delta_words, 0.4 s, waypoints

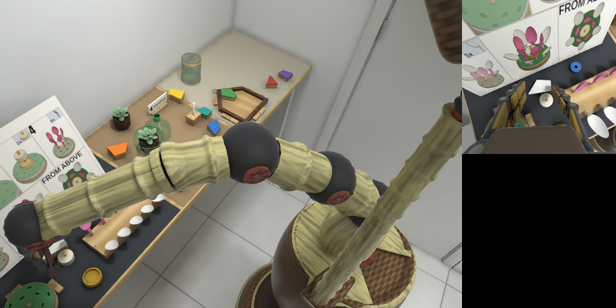R -361 878 426, -22 92 33, 82 -1 58, 63. Camera 950, 8 76 65, 99 -10 0

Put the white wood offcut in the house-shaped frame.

R down 3 tipaway 0
